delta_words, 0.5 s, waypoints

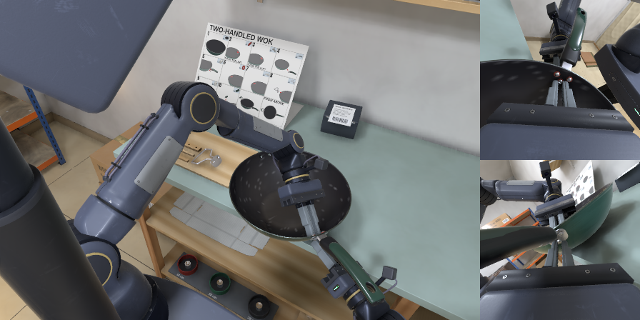R 191 691 461, -50 -10 86, 71 52 47, 7. L 180 679 492, 25 54 -80, -83 -31 -47, 8. Base. Camera 746, 0 67 74, 100 0 0

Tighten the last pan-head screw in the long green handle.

R left 1 up 2 away 5 tipaway 5 cw 5 tipright 13 close 3 L right 3 down 3 near 5 tipaway 7 cw 7 tipright 17 close 8 B500500500
